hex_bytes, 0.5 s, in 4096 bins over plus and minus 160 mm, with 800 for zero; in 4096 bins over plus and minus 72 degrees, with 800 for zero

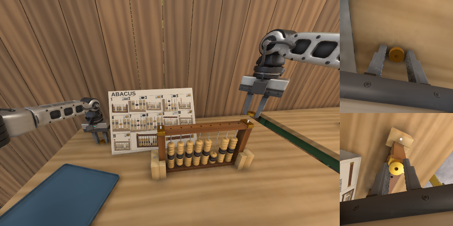R 290 180 358, 0 100 0, 69 0 -72, 25. L -360 406 471, 0 100 0, -100 -1 -9, 36. Base. Head 17 27. Camera 419, 0 45 89, 100 0 0

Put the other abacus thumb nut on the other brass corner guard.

800800800800800800FEF8218026F2800800800FFF800800800800800
